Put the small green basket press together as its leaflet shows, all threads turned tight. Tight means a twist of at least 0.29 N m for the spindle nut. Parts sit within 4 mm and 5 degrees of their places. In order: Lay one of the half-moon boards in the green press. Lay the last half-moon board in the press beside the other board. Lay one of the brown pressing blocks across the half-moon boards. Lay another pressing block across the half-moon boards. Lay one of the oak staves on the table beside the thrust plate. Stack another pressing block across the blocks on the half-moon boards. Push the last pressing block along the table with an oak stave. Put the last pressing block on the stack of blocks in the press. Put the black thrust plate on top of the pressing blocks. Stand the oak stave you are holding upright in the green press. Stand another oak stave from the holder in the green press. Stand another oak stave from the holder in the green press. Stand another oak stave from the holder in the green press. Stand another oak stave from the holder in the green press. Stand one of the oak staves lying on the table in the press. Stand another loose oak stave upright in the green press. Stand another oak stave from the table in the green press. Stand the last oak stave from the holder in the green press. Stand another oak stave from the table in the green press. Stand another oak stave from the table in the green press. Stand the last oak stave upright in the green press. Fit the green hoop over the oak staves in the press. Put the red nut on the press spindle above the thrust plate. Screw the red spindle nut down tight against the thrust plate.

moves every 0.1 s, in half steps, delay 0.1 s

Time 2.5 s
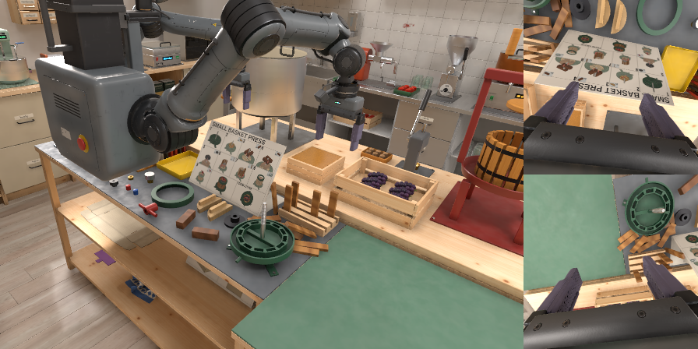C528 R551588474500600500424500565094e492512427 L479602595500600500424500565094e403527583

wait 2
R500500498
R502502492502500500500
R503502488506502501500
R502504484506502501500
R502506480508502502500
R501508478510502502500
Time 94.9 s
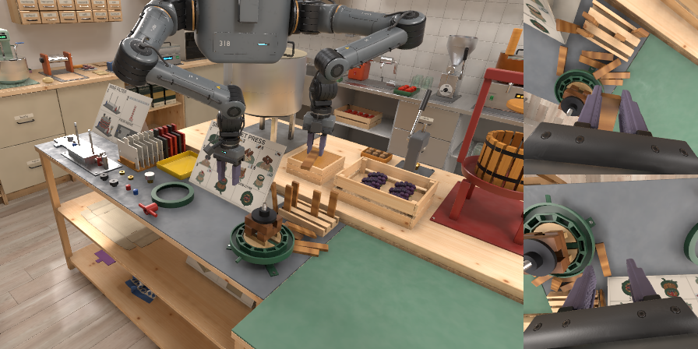C528 R476646520500600500415500553048e417545491 L548619525500600501593500463029e611521546

hold
R532490495505488495482 L501534504492506508500
R564480488509474488500 L504568511484514517500
R579474487513462480500 L505572513479518522500
R581470485514454474500 L502562509474518525500
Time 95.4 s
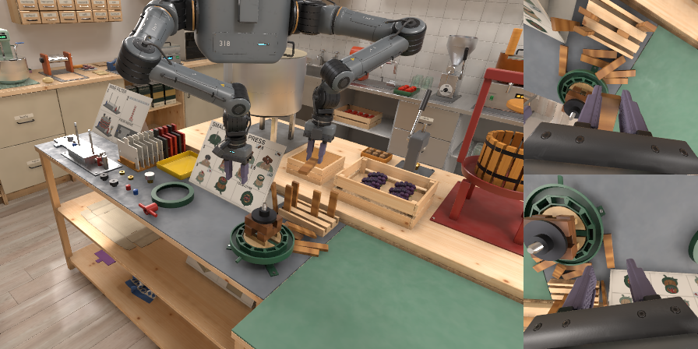C528 R486643519506600505409503540048e419543491 L548628526492599493590504456029e615526552

R579470487515448469500 L501554504472518524500
R572472491514446464500 L501548506472518523500
R563474492510448463500e492490498 L501544504469518522500e524518583
R559478493507450461500e498490498 L501546504466520523500
R559480493505452458500e498498500 L505556505462520524500
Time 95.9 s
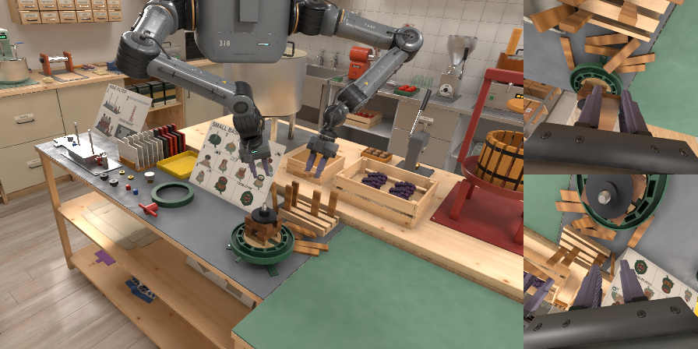C528 R506635516528592526405531494030e419540490 L548642528468590472579508439029e625535576

R559480491501452457500 L504566509460520524500e499546549
R566482490500454455500 L508570512465516519500
R568488489499458457500 L510566512472512514500
R567500486497466460500 L506540508484506509500
R557508490497474467500
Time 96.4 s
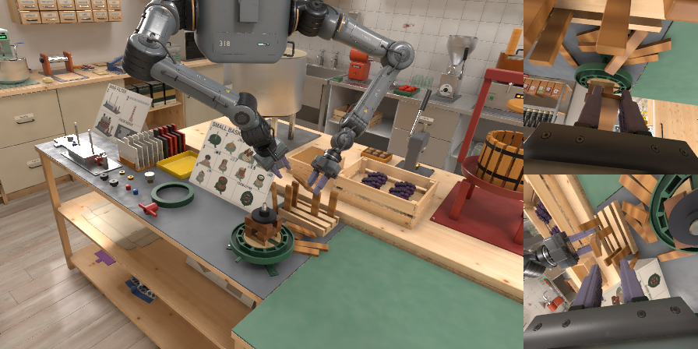C528 R524631513548576544436564458030e423541490 L550660530448572454567501426029e623547585

R534508495498486481500
L500500500
R500502500
hold
R504502501
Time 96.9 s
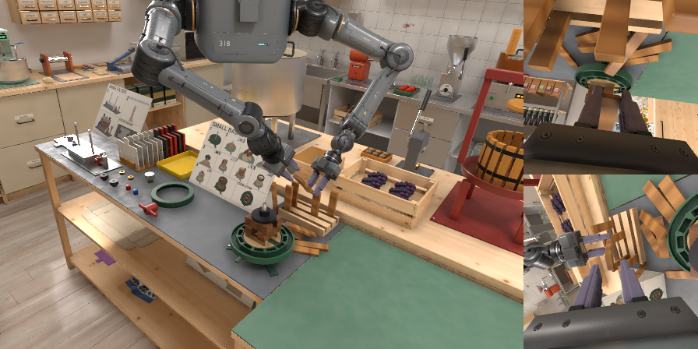C528 R530632512552571548448571452030e428545491 L550660530448571453567500426029e623548585

R516518512
R528532523500500500480
R529534525
R521528517 L500500500
R510516508
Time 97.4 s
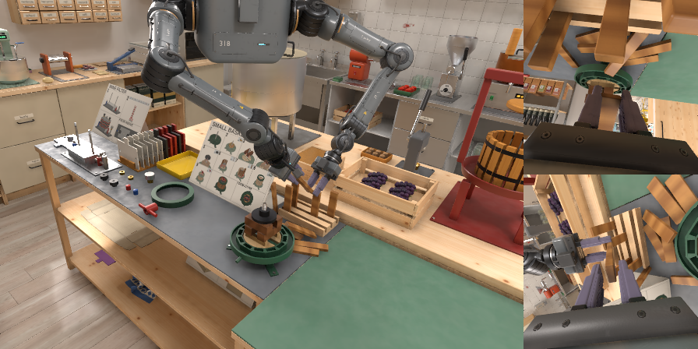C528 R536639517552571548448571453019e434549493 L550660530448571453567500426029e623548585

hold
R500502502500500500497
R500500502500500500494
R502500502500500500494
R502500502500500500495
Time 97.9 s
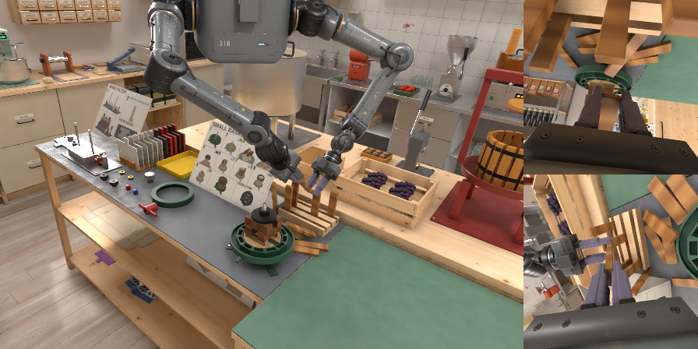C528 R536640517552571548448571453011e435550494 L550661531448571453567501426029e623548585

hold
R502502502
hold
hold
hold
hold
L498498498498500500517
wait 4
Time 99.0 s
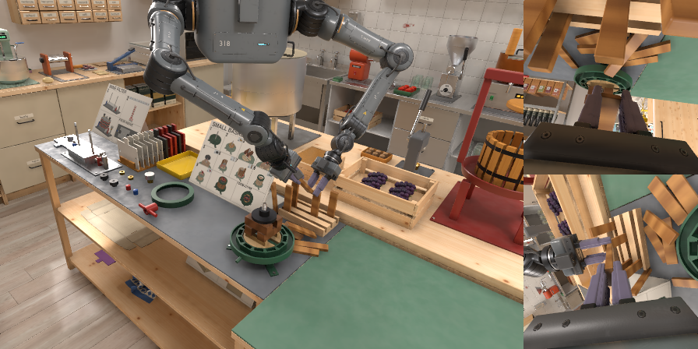C528 R536640517552571548448571452011e435550494 L550661531448571453568500426029e623548585

hold
R495504495500500502500 L505492505
R486514489495500505500 L515478516
R477518485487498511500 L521472525498508491484
R471516483477496521500 L518472531495524474500e514466536
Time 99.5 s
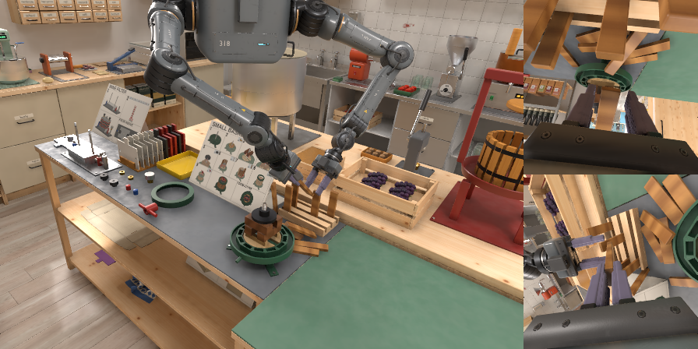C528 R535641516551572546446569451011e435550494 L551658532448571452567500426046e624546588

R467512482466494531500 L504478530492538461500
R467508484461492538500 L491490531492550451500
R464506486458490542500 L480498526495558448500
R466508488458490542500 L474504525497562448500
R468518489465492537500 L470506524500564453500
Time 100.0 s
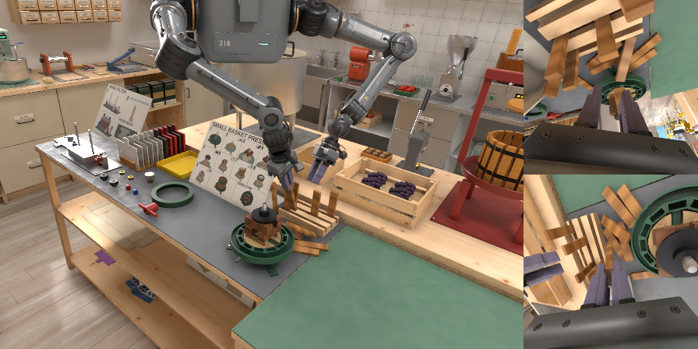C528 R526645512524595522435532431011e446539493 L551654540462586466529476407030e626540590

R469534491473492531500 L468508524504564456500e474520412
R479532493481494520500 L464510523507566459500
R490516498 L457510527513568462500
R498502500498500502500 L452508530514566464500
L450508532515560471500
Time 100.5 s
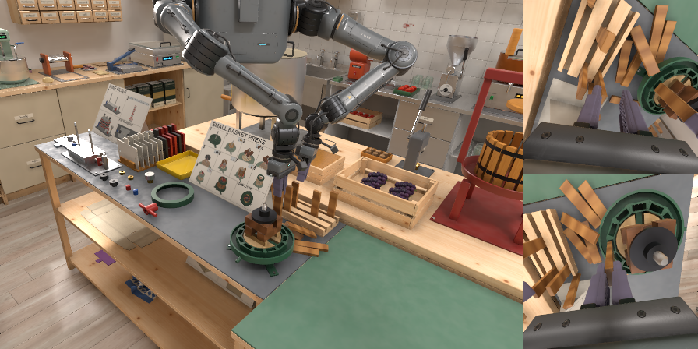C528 R520651510500600500436500424011e461537498 L542656547486598487458483411030e617547565

L461504526513542480500e417526406
L481502512507518489500
R502500500
hold
hold
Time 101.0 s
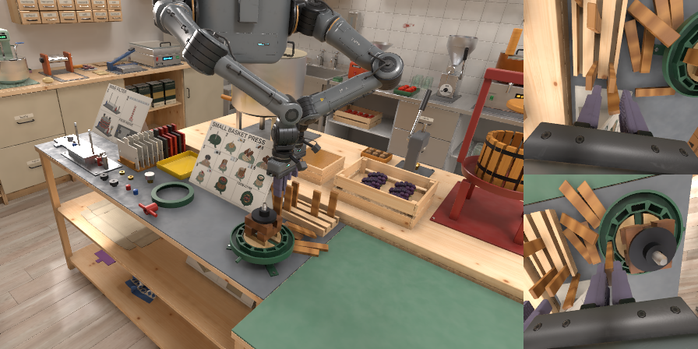C528 R520651510500600500435500424011e461537498 L534657552499600497431498428030e602553545

R500508498e500512502 L498524498504494501500
R503518497500500502500e500528508 L499546496506490499500
R500522498e500528508 L499548496
R500524500e498528508 L500542498500498498480
R500528500e496534509 L502536500
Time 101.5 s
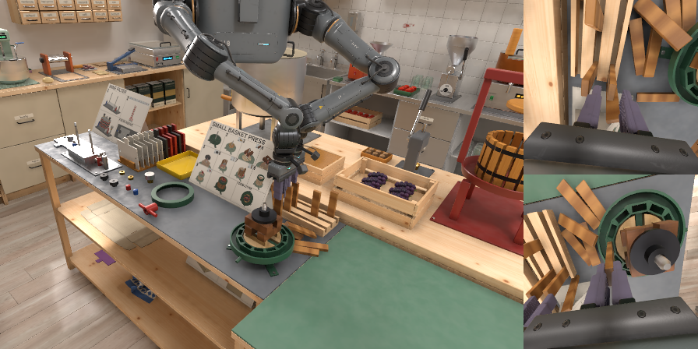C528 R520654509499600500435499424011e461542499 L533664551500600501434500425030e599556546

R500528500e493536511 L500526500
R500516500e494526507 L500514500
R500504500e498508502
hold
R500502500500500500513 L502500500500500500494
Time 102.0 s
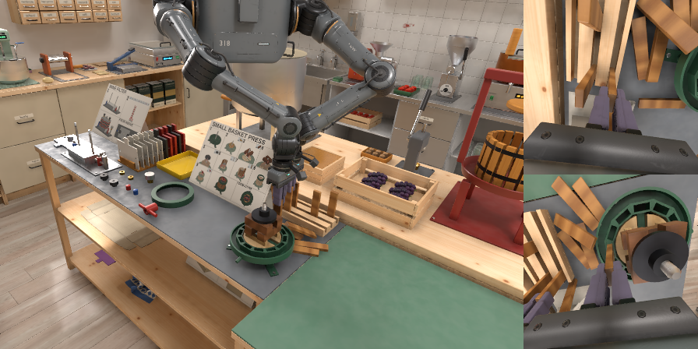C528 R520659509499600500435499424011e460548501 L533670551500600500434501425012e598559546

L502500500500500500494
L500500500500500500494
hold
hold
R502500500
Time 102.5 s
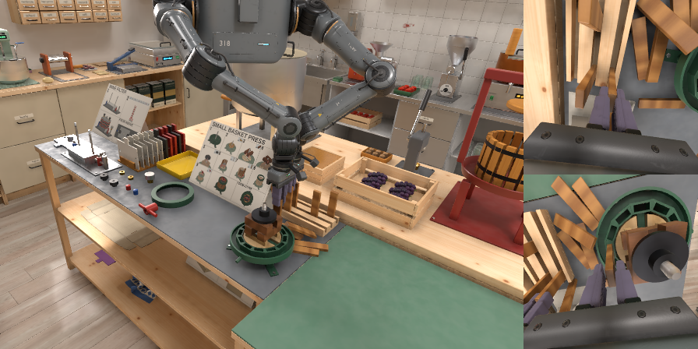C528 R520659509499600500435499424024e460549501 L534670551500600500434500425011e598559546

hold
hold
hold
R500480500 L500486502
R498458498 L500468502
R494444490 L500452498500498500500
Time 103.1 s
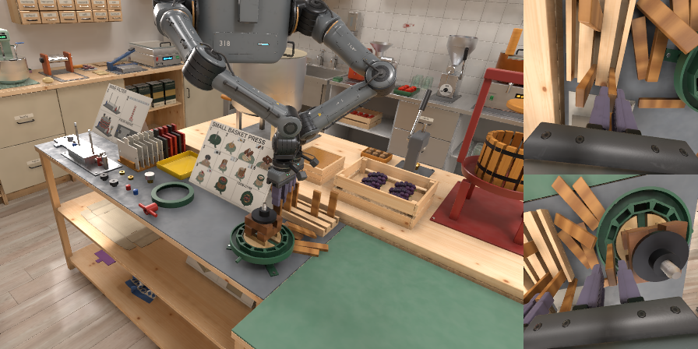C528 R520656509499600500435499424024e459546500 L533668552500600500434500425011e599558546

R487440483 L499444496502496500500
R470448460 L489444483502490500500
R452460438 L480448469500482500500
R437476422 L465456453500474500500
R431490413 L458462441500470500500e457486455
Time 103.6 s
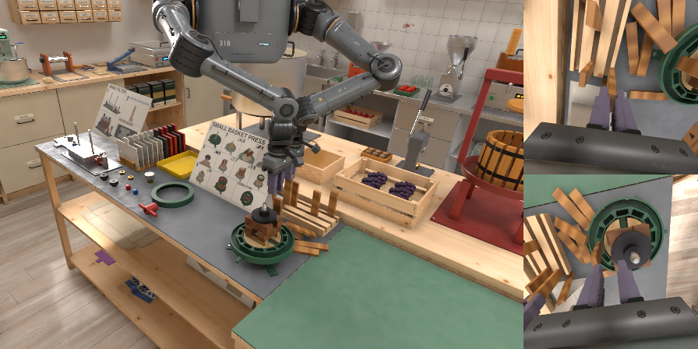C528 R512642498499600500435499424024e447536492 L530653547499600500443500418011e598552541

R428506410 L450472431500466500500e449488452
R432518411 L447480425500464500500
R438536421 L447492425500466500500
R447552433 L449502427500470500500
R459564452 L454514439500476500500
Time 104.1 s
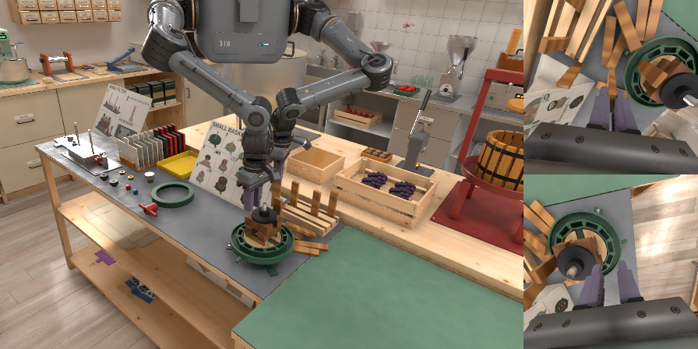C528 R494648475499600500435500424024e435537490 L517648527500600500472500404011e583551530

R472564467 L464520449498482500500
R489540485 L480514471
R497512495
hold
hold
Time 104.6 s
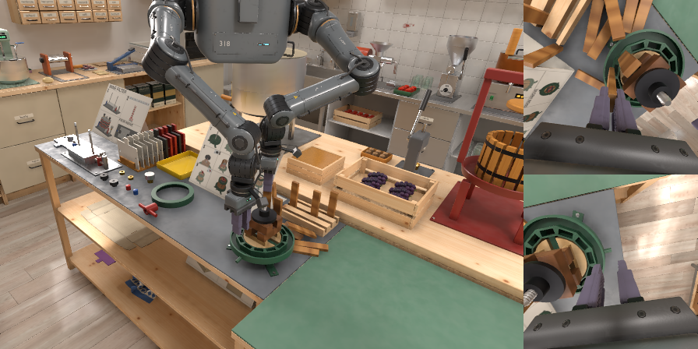C528 R489658468499600500435500424024e436543491 L510651518500600500482500402011e577553528

L502504490
L504508480502500500500
L502512482
L500516490
L501520496
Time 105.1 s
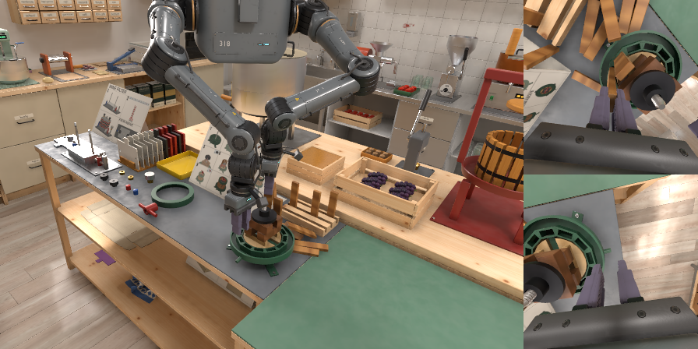C528 R489658468499600500435500424024e436543491 L511653515499600501482501402011e577554528

L500524498
L500528500
L500528502500500502513
L500518500
L500504500500500500500
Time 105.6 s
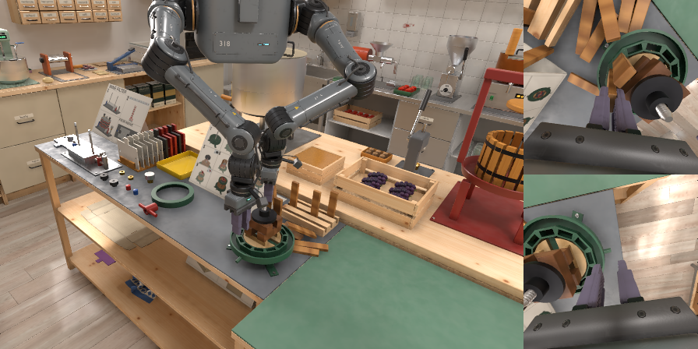C528 R489658468499600500435499424024e436543491 L511660514499600501482500402011e576557529

L500502500
hold
hold
hold
L500482500
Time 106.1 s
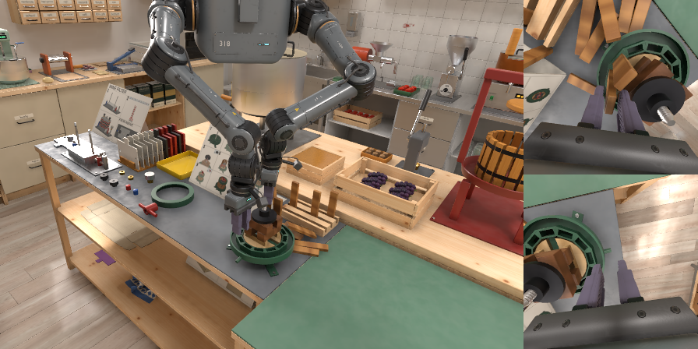C528 R489658468499600500435500424024e436543491 L511660514499600501482501402024e575557529

L500462500500500500506e508476492
L503450505500504500500
L507448514500508500500
L520462531500516500500
L534482549500522498500
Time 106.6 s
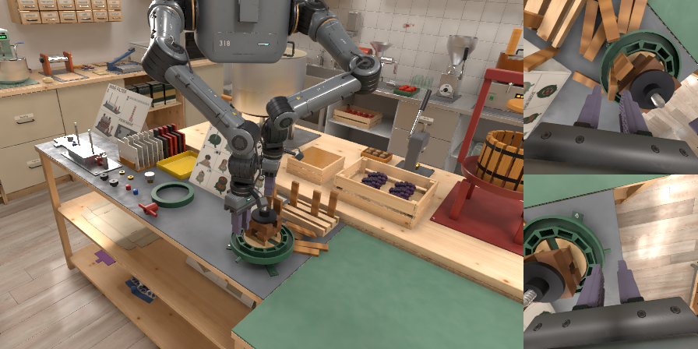C528 R489658468499600500435500424024e436543491 L512649516499600500478500403030e581551528

L548500570500530498500
L555514584500536500500
L558522589500536500500
L558524589498532500500e554502543
R500500500 L558526589498528500500
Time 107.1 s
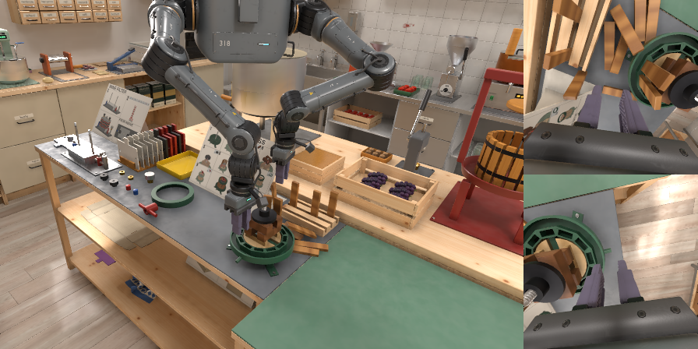C528 R489658468499600500435500424024e436543491 L526651538500600500449500414030e595551538

L558526587500524498500
L554520580502518498500
L543514565500512500500
L524508538500506500500
L508502512500502500500
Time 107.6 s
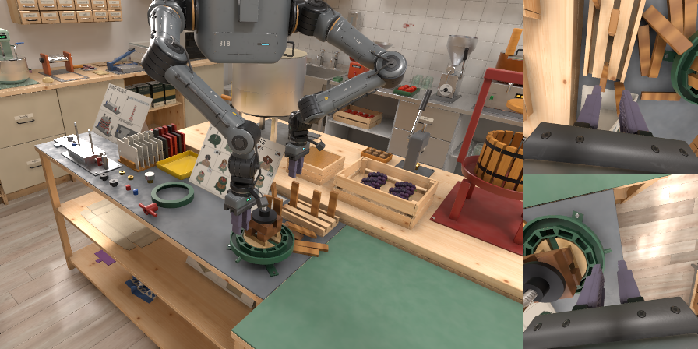C528 R489658468499600500435500424024e436543491 L539656558501600500435500424030e606552551

hold
hold
L500534500
L500566498500498500500
L500564500e496540528
